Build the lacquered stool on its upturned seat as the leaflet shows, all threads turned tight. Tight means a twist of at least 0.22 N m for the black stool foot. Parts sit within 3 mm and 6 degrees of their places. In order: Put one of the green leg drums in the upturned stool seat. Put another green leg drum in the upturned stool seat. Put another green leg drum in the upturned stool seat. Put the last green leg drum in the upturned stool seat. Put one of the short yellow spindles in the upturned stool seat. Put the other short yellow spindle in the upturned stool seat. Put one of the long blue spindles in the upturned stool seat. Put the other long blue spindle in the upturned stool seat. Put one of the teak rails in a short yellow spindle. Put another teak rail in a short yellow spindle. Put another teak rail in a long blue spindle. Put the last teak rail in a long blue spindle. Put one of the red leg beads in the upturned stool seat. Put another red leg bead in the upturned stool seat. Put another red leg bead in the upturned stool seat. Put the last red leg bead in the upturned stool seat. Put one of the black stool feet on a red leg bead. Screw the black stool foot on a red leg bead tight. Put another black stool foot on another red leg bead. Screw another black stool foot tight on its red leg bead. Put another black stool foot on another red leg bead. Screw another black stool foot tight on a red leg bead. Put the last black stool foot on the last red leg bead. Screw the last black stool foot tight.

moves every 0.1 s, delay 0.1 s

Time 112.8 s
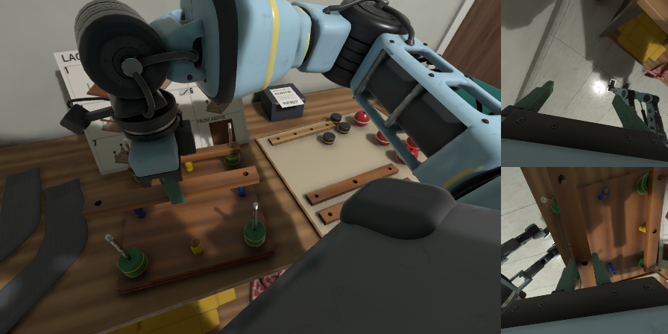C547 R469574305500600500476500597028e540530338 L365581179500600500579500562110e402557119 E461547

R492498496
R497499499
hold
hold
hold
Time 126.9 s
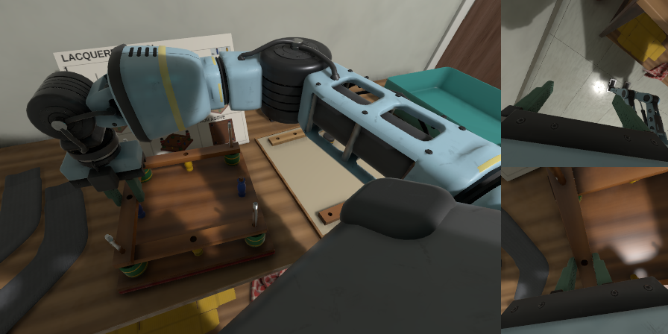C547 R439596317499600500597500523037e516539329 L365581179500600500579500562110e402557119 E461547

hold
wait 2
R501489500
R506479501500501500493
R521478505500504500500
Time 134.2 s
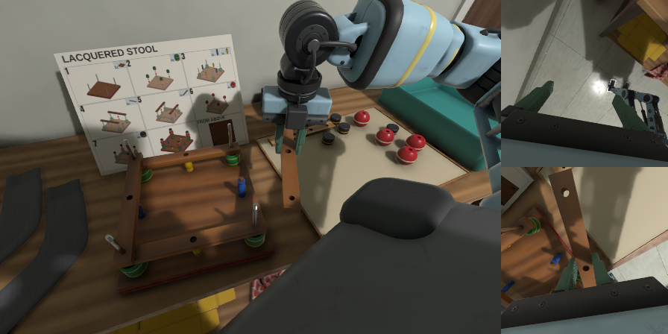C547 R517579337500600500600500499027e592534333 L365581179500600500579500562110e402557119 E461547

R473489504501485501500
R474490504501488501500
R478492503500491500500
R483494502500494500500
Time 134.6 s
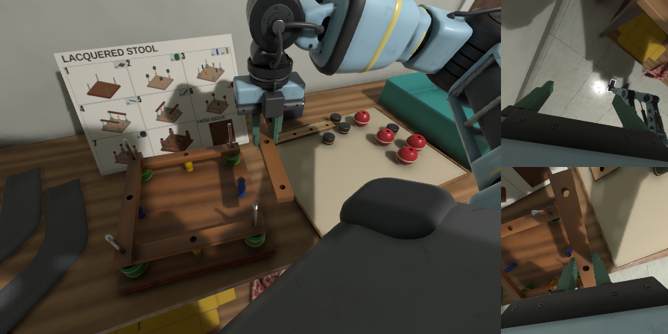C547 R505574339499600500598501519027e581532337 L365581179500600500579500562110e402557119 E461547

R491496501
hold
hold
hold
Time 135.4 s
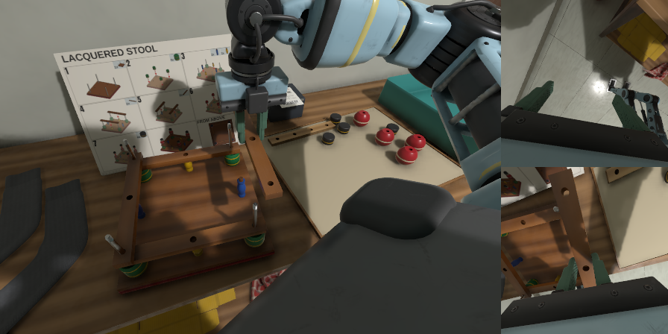C547 R499574337499600500597501523027e576531338 L365581179500600500579500562110e402557119 E461547

R485507490e486497502
R491509494
R497510498
R500511500
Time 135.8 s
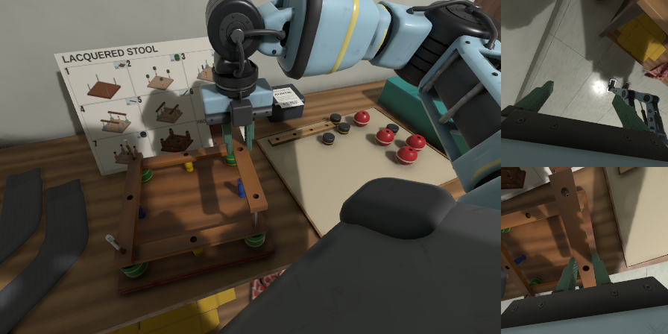C547 R495577334499600501597501523027e572531339 L365581179500600500579500562110e403557119 E461547

R500510500
hold
hold
hold
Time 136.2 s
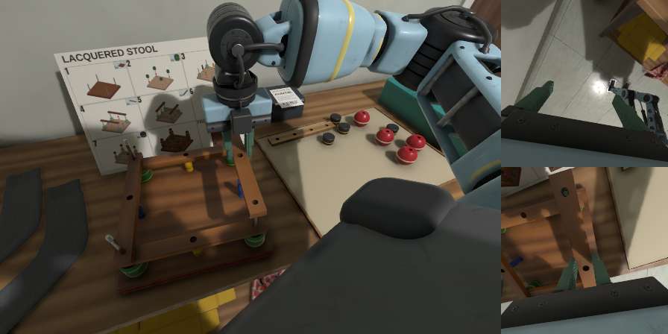C547 R494580334499600500597501523027e572533339 L365581179500600500579500562110e402557119 E461547

R500512500
R500525500
R501529500
R501524500
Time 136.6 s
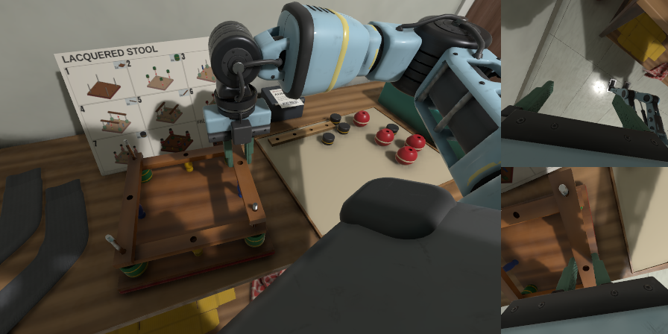C547 R494589334499600500597501523027e572537339 L365581179500600500579500562110e402557119 E461547

R500518500
R500513500
R500510500
R500508500
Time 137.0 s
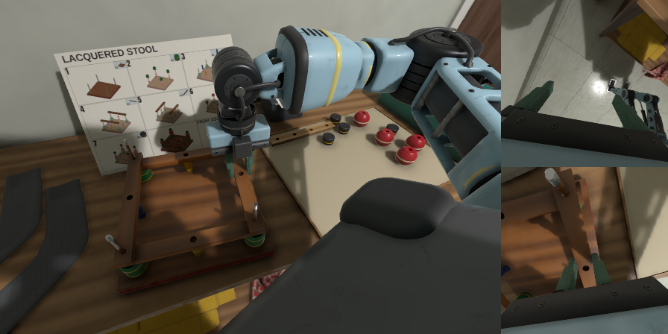C547 R495595334499600501597501523027e572539339 L365581179500600500579500562110e402557119 E461547

R500505500
hold
hold
R500501500500500500515
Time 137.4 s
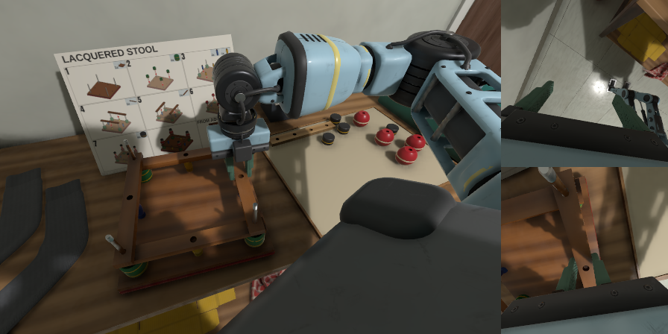C547 R495596334499600500597501523027e572540339 L365581179500600500579500562110e402557119 E461547

hold
hold
hold
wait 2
R501488501
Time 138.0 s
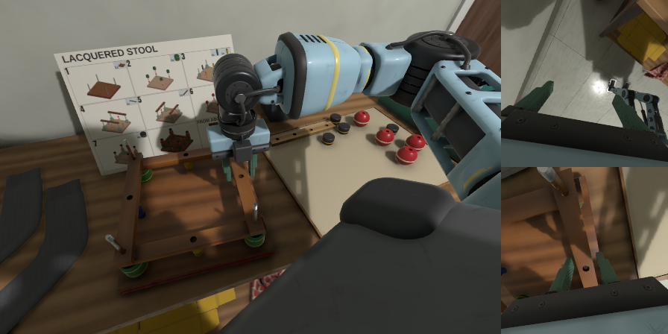C547 R495597334499600500597501523042e572540339 L365581179500600500579500562110e402557119 E461547

R506478503501500500522
R521479510e523488495
R537487517502500500500e538494491
R547496521503501501500e548501486
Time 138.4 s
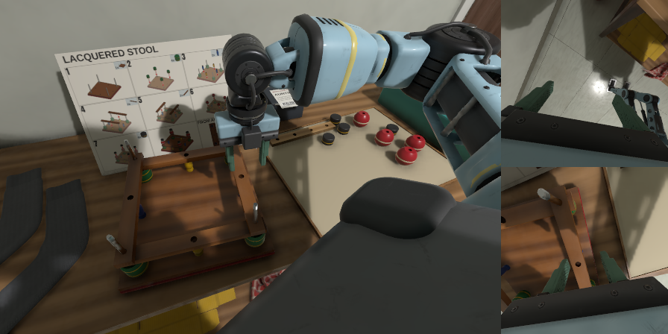C547 R501590337499600502597501523064e577538338 L365582179500600500579500562110e403557119 E461547

R550502522504501501500
R548503523504500501500
R549505523504500500500
R549504523505501500500
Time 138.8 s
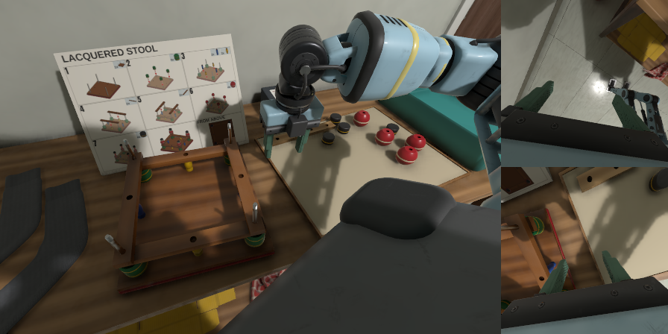C547 R525590348497600508598501522064e602539328 L365581179500600500579500562110e402557119 E461547

R549504523505501501500
R549504523504501501500
R549504523504501501500
R549504523505500501500
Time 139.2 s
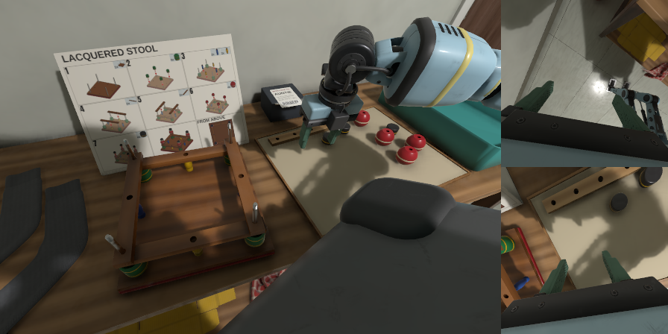C547 R546592358496599515598501521064e618542315 L365581179500600500579500562110e402557119 E461547

R549504523505500500500
R549503523505501500500e522506473 Le500499500
R549503523505501501500
R549504523505501501500
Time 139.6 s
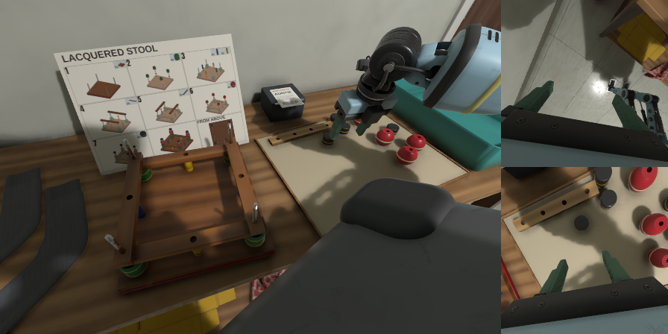C547 R565593366495598521598500520064e626543306 L365581179500600500579500562110e403557119 E461547

R549504523504501501500
R549504523504500501500
R547505522505500501500e509503485
R542506519504501500500e506504490
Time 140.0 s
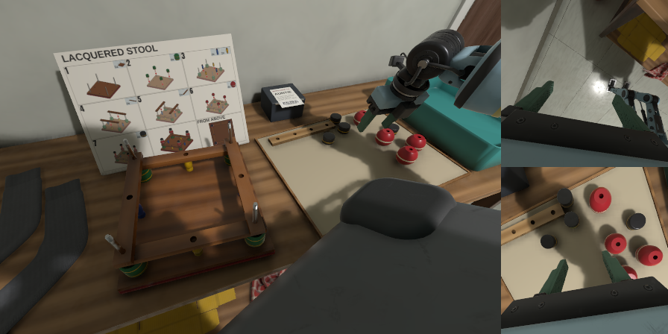C547 R587595376494596527598501520064e632544296 L365581179500600500579500562110e403557119 E461547

R535507516503501500500e503503495
R524507512e501501498
R515508507e500500500
R507505503e500500501
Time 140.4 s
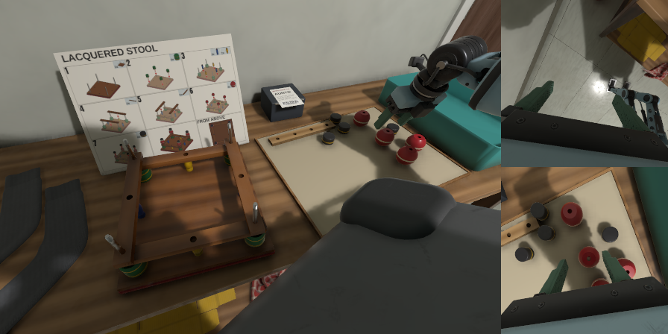C547 R601598382494595530598500519064e633545293 L365581179500600500579500562110e402557119 E461547

Re500500500
hold
hold
hold
R500511500
